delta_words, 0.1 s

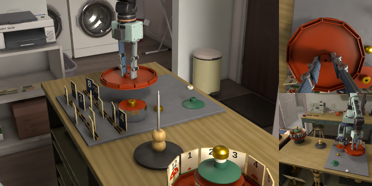R -52 475 1272, 0 100 0, 79 0 -61, 31. Base. Camera 582, -1 40 92, 100 3 0

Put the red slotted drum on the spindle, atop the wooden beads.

R right 9 up 38 near 37 tipaway 0 close 8 B500500500
